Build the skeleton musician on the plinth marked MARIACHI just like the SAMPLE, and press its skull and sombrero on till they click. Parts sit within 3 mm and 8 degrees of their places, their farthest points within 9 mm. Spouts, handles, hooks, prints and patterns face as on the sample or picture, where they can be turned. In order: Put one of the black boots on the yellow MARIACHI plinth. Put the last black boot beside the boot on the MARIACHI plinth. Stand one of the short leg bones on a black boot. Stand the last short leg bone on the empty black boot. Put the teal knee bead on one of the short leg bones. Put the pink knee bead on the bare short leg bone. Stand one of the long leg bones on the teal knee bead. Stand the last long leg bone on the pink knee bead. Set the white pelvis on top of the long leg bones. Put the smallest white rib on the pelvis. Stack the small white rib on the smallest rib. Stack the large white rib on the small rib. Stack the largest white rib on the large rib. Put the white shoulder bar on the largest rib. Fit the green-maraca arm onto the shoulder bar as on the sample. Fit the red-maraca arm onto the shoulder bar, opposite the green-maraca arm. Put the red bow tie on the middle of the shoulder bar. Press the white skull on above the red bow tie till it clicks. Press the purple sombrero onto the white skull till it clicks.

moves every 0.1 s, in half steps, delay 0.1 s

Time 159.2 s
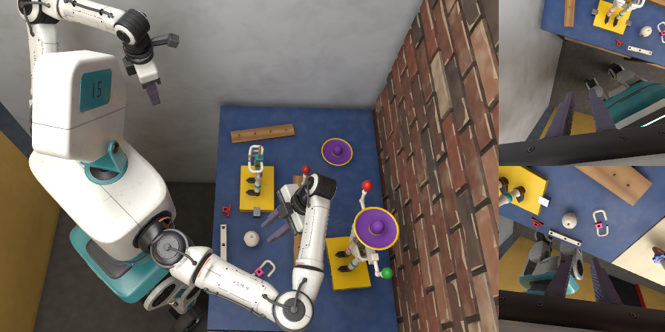C564 R517813349456588483536500407035e529756288 L438758431500600499539499408030e373708465

R483590451500468500500
R485592457500470498500
R490594463502470498500e498510492
R492596470502472498500e502508502
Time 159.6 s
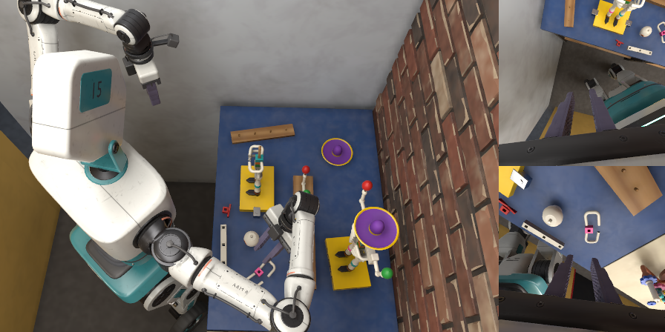C564 R514833338462588473557500418035e526760284 L438758431500600499539500408030e373708465

R495594478502476496500
R497582486502486496500
R498566494504496498500
R500546498
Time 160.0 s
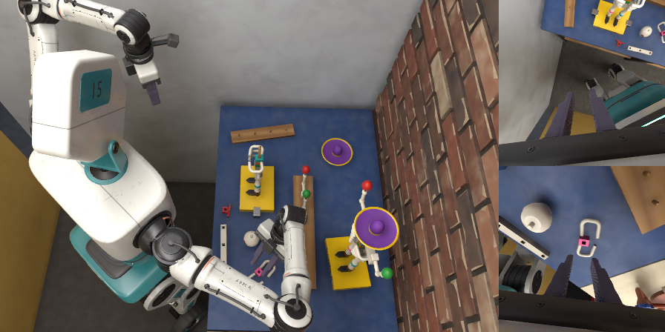C564 R513854334467589469569500427035e528764286 L438758431500600499539500408030e373708465

R500528500
R500512500
R500504500
hold
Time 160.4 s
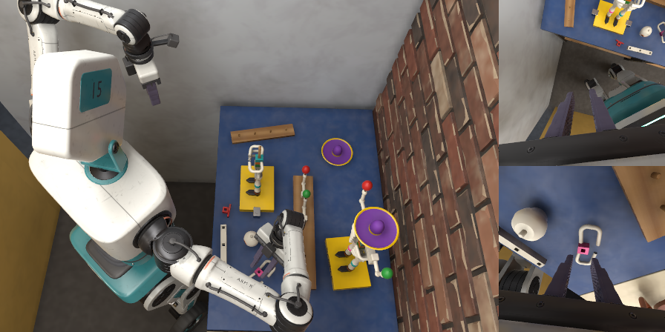C564 R513858334468590470569500427035e528765287 L438758431500600499539500408030e373708465

hold
R502510502500500498500
R502522502
R502532500
R500536500
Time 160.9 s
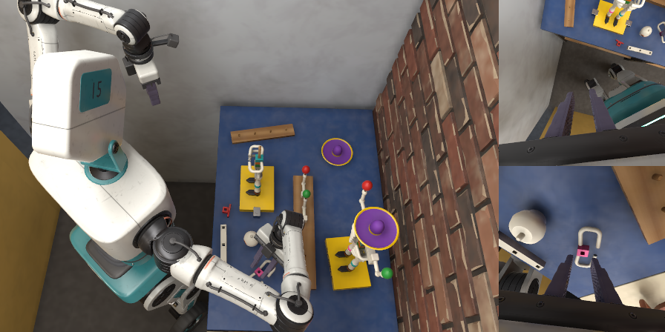C564 R513861334468590470569500427035e529766288 L438758431500600499539500408030e373708465

R500528500
R500518502
hold
hold
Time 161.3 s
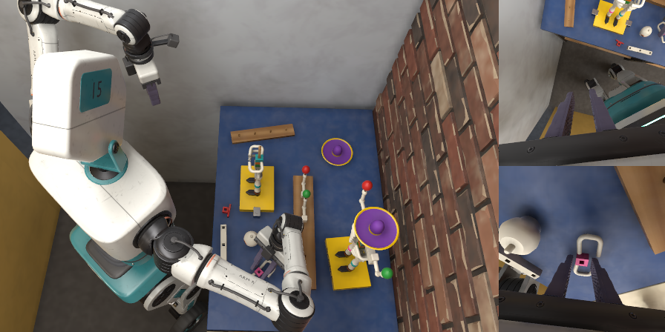C564 R513866334468590470569500427035e529767290 L438758431500600499539500408030e373708465

R502500500500500500465
hold
hold
hold
